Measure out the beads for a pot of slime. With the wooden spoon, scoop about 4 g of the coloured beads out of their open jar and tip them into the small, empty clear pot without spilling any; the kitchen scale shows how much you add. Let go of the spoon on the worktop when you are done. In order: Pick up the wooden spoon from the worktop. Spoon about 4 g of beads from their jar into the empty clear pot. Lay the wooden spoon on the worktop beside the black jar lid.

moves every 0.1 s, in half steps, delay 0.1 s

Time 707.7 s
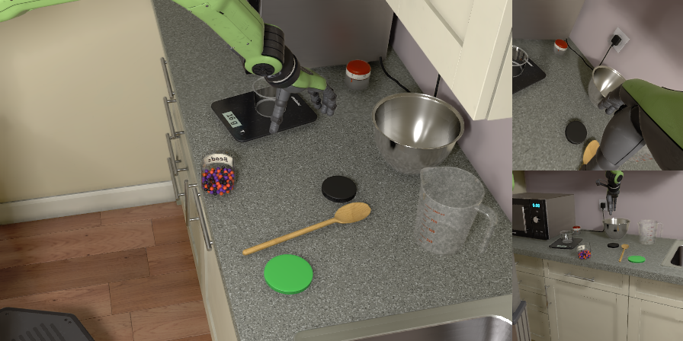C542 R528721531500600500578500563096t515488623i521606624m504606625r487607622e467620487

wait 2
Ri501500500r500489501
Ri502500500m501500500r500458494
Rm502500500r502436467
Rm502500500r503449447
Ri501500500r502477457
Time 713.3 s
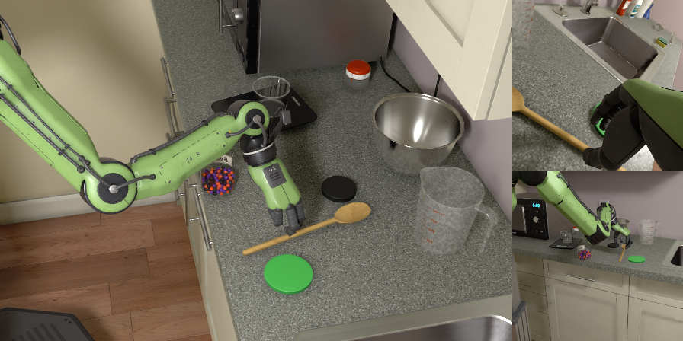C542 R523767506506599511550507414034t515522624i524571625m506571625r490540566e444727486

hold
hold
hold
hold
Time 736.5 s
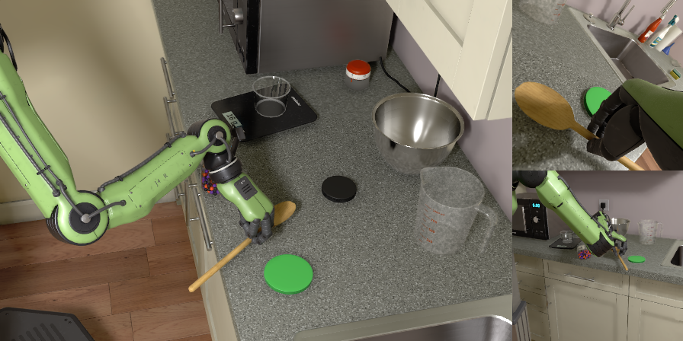C542 R509771502502600497575497434006t514534625i523555625m507555626r490542557e432732472

hold
R500498500
R498498500500500500500
hold
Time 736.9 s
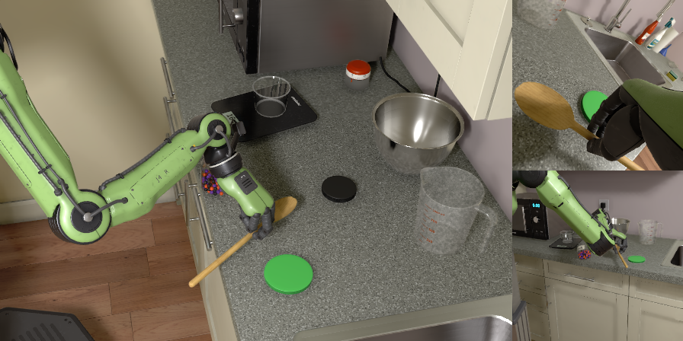C542 R509769502502600496575496434006t514534625i523555625m507555626r490543555e433732472

R500496500
R500484500t501514496i499493498e500484500
R500470500e500470500
R500468500e500468500
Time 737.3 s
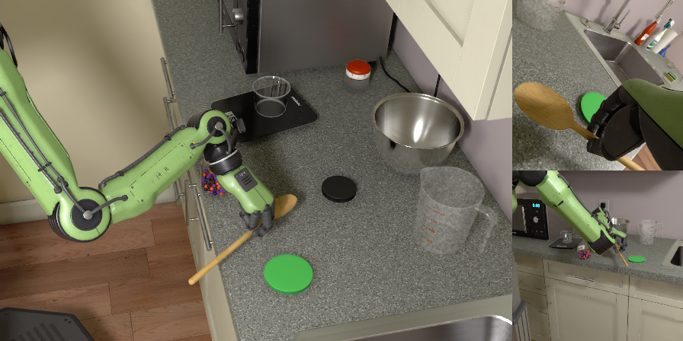C542 R509766502502600496575496434006t514534625i523555625m507555626r490543555e433730472

R498480500e500480500
hold
hold
hold
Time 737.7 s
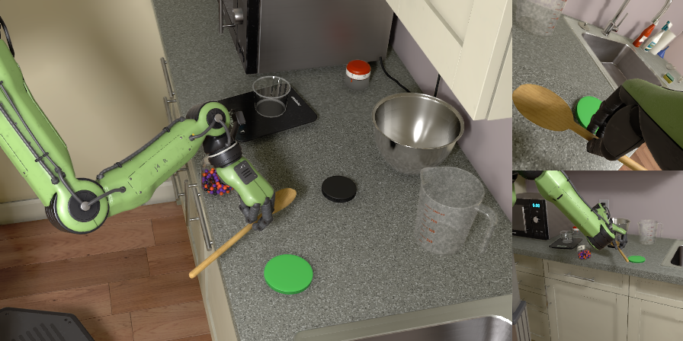C542 R509763502502600496575496434006t514534625i524555626m507555626r490543555e433725472

hold
hold
R500494502498496500500
R502490502496490499500
R502486502494482499500
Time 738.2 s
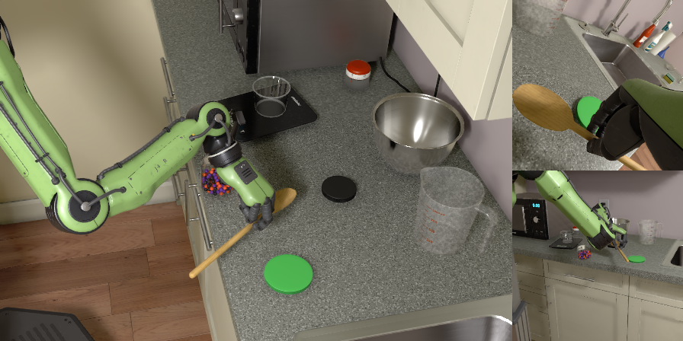C542 R509762502502600496575496434006t514534625i524555626m507555626r490543555e433726471

R504480503490476500500
R503474505488472500500
R505470507486468497500
R504470509486468497500
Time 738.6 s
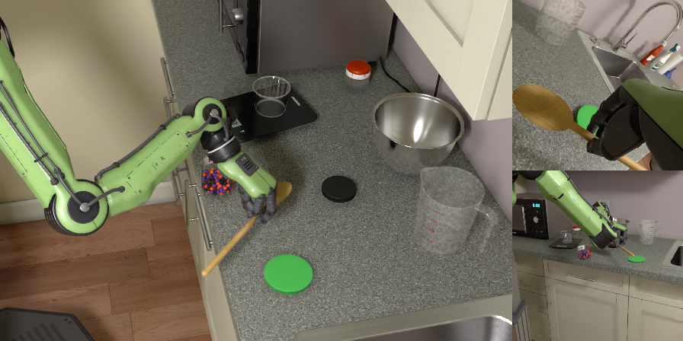C542 R510758502504599489585491449006t514534625i524555626m507555626r490543555e433724469

R504472511486468499500t500515495
R506470513484468499500
R505470515484466497500
R503470517485466495500
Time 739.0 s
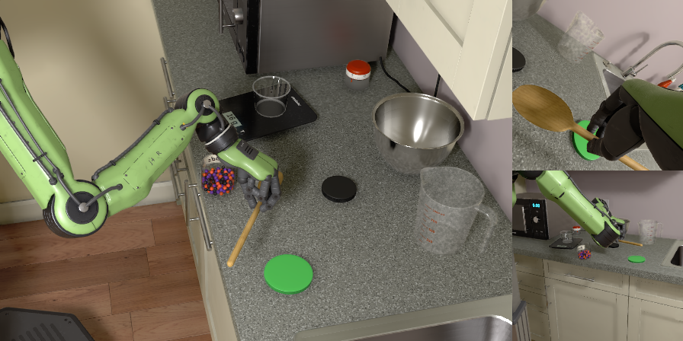C542 R511752504509597479595486473006t513534625i524555626m507555626r490543555e434722466

R503472517485468495500
R502472519484470497500
R502472521484468497500
R502472523483468495500
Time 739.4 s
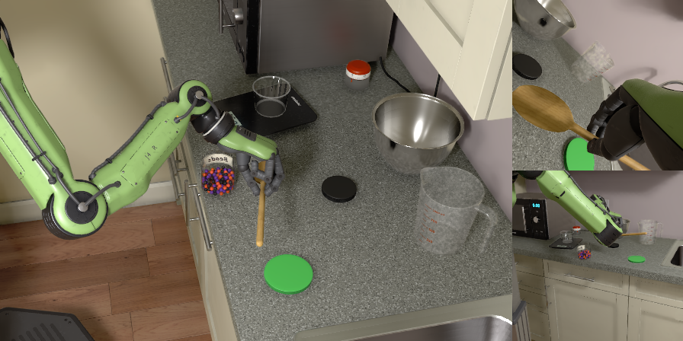C542 R512745507518594471598481499006t513534625i524555626m507555626r490543555e434721464

R499472524483468495500
R499474524483468495500
R499474526483470493500
R497474528483470493500
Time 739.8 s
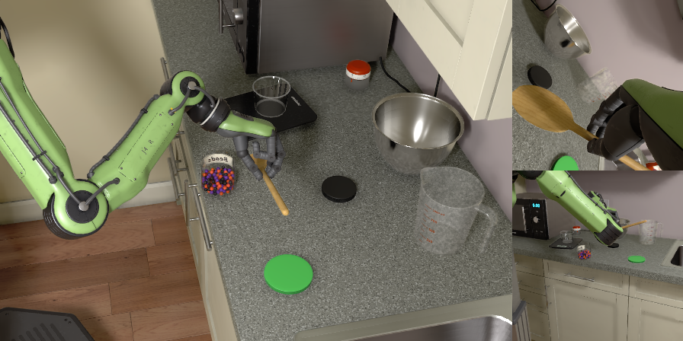C542 R513739512530589465594479526006t513534625i524555626m507555626r490543555e434720464

R494476529483470493500
R494476531483470491500
R492476531483470491500
R492478531482470490500
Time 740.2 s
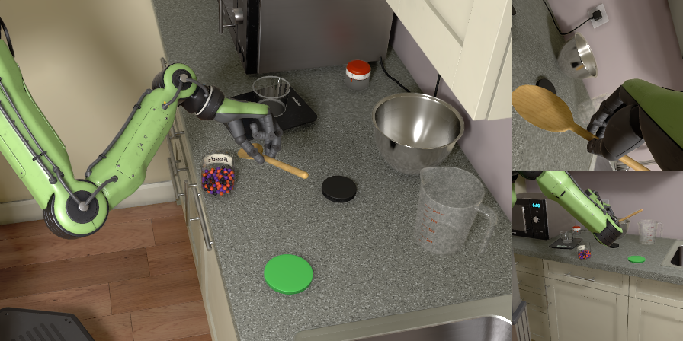C542 R513733518543582462584478550006t513534625i524555626m507555626r490543555e434721464

R492482533482470490500
R489482535482470490500
R487482534482472488500
R485484534482472488500
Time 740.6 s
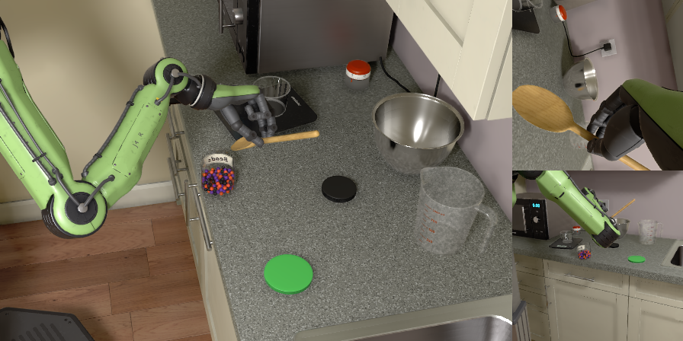C542 R511728525558572463569481570006t513534625i524555626m507555626r490543555e433723466

R483488533482472488500t501514496i499495498m499492496
R481492535482472488500
R479494537480472486500
R479500537480472486500
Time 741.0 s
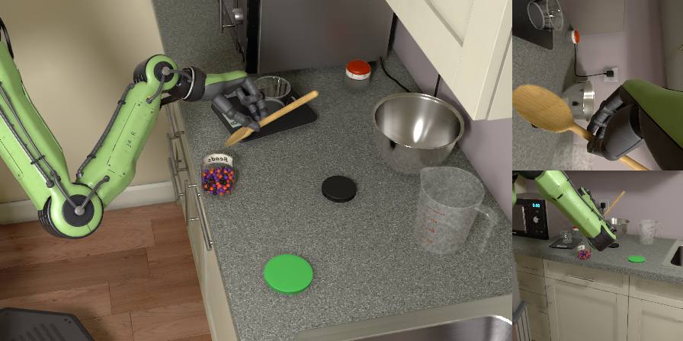C542 R508725533572561467550487585006t513534625i524555625m507555626r490543555e430726469

R477504534480472486500
R475508534480472486500
R475514534482474486500
R476518530484478487500
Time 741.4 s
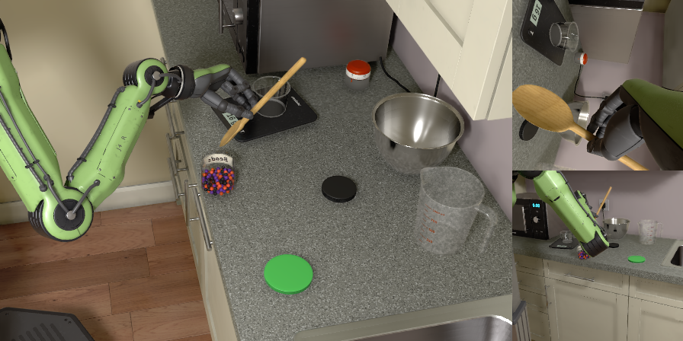C542 R504725541584548475530496595006t513534625i524555625m507555626r490543555e424732473

R479516524486482489500
R484514517489486492500
R490512510493492495500
hold
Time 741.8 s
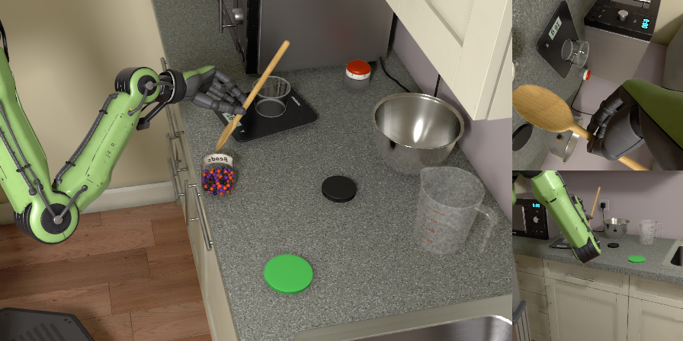C542 R500728546591539483516505599006t513534625i524555625m507555626r490543555e417736476

R498502502500498500500
hold
hold
R496504501500496498500
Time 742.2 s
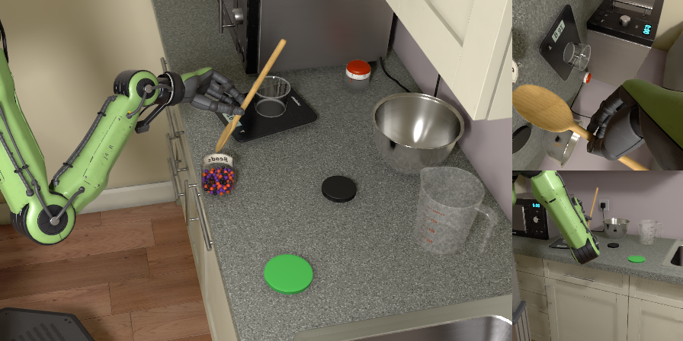C542 R499729547591538484514506599006t513534625i524555625m507555626r490543555e416736476

R493510503501492494500
R489518504502486488500
R484526507503480484500
R480534506504476480500
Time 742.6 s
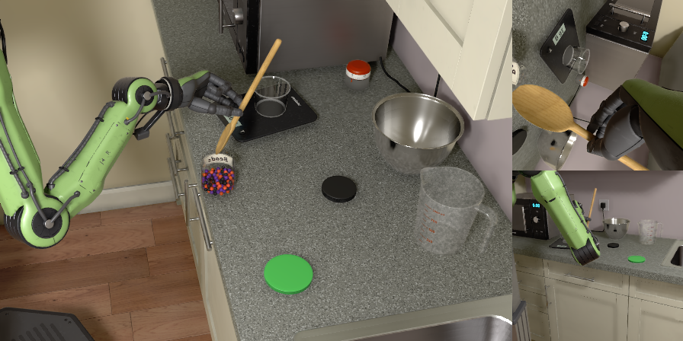C542 R498731548594533490509505600006t513534625i524555625m507555626r490543555e413736473

R478542506504476478500
R481542502502478480500
R486540499502484480500
R490538498503488486500
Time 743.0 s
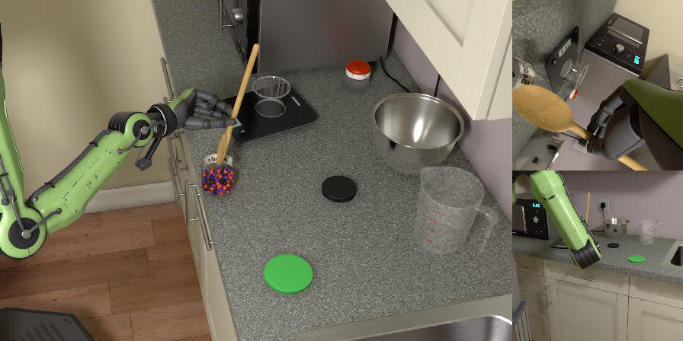C542 R494739550598519507492502600006t513534625i524555625m507555626r490543555e405735466

R494536497503494493500
R498534498
R500534498502502502500
R500528498500506510500
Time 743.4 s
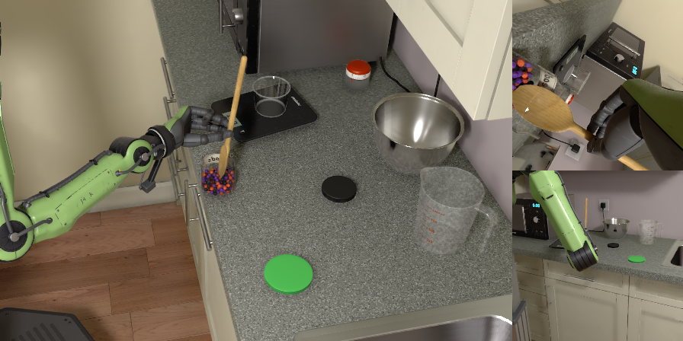C542 R493746549599511513487501599006t513534625i524555625m507555626r490543555e400735466

R502522500497510518500
R504514501495514524500
R506506501497518528500
R512496500496520530500
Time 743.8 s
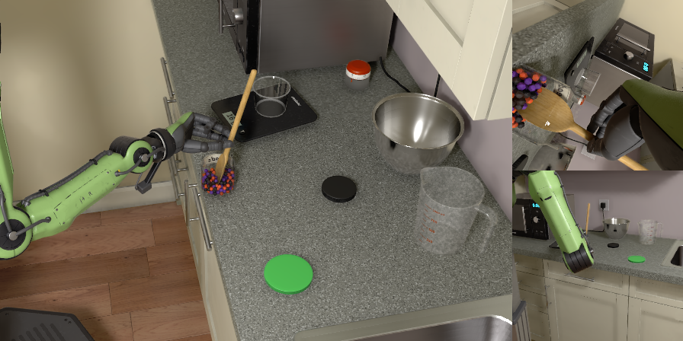C542 R493752549597523506494502600006t513534625i524555625m507555626r490543555e399737469

R516492499496522530500
R518488499497524528500
R519486498499524528500
R520486494501526527500
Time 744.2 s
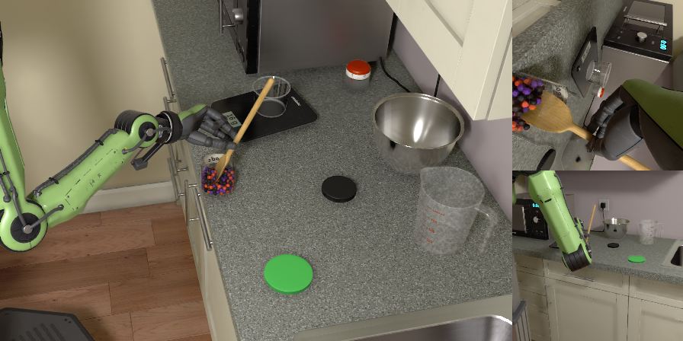C542 R496751548589543489510505599006t514534625i524555625m507555625r490543555e404739476

R520486492503526527500
R520488492505528525500
R518490489506528523500
R519492485506528523500
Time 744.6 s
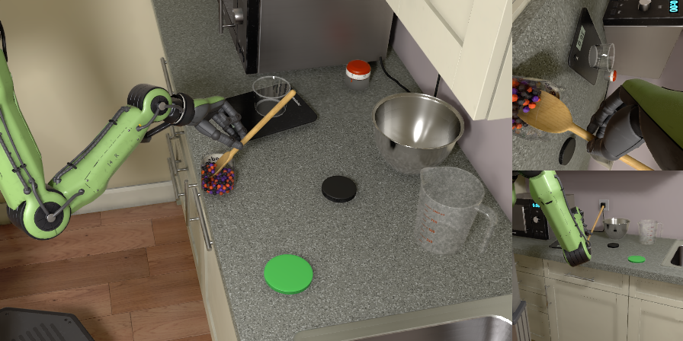C542 R500749546575561474529506596006t514534625i524555625m507555625r490543555e413740484

R518494483506530522500
R516494481506530520500
R514494478507532518500
R513496476507532518500
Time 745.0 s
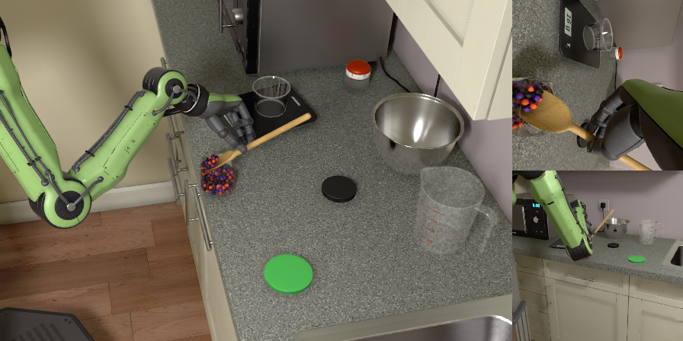C542 R503749542556573462548508587006t514534625i524555625m507555625r490543555e422738489

R511496474507532516500
R508496471510534514500
R504496470510534512500
R500496469510534510500
